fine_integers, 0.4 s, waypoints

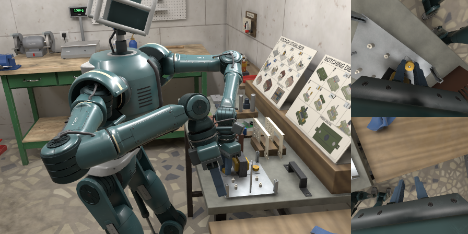R 444 -354 1052, 33 -11 -94, 31 -93 21, 27. L 390 13 876, 0 0 -100, -73 68 0, 21. Base. Camera 576 -1027 1524, -31 87 -38, 95 32 -4
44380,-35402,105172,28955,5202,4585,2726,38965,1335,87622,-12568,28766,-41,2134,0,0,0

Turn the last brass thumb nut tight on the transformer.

44391,-35295,105149,28964,5145,4489,2726,38991,1350,87623,-7302,30488,19,1630,-45,-18,-1
